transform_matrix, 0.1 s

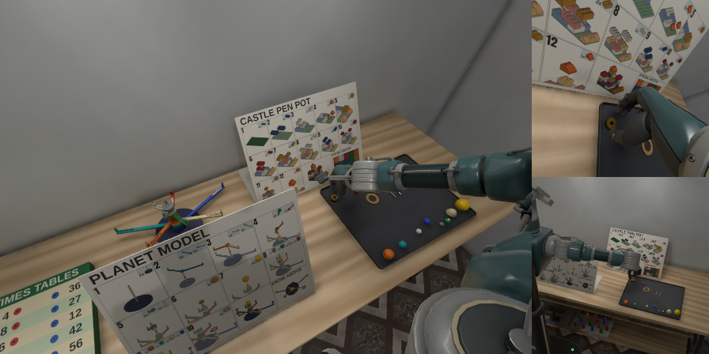R 475 -439 49, -1 0 -100, 91 -41 -1, 31, tips 15 24 125, 24 70 125, 7 69 126, -10 40 66, -21 39 59. Base. Head -24 50. Camera 122 -37 703, 59 -26 -77, -41 -91 0
matrix: 0.414 0.910 -0.010 0.475 0.910 -0.414 0.003 -0.439 -0.002 -0.011 -1.000 0.049; gripper: 0.031; thumb: 0.015 0.024 0.125; index: 0.024 0.070 0.125; middle: 0.007 0.069 0.126; ring: -0.010 0.040 0.066; little: -0.021 0.039 0.059
base: 0.000 0.000 0.000
head: -0.419 0.872

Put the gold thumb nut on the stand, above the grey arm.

matrix: 0.416 0.909 -0.010 0.475 0.909 -0.416 0.002 -0.440 -0.002 -0.010 -1.000 0.029; index: 0.024 0.069 0.125; little: -0.021 0.039 0.060
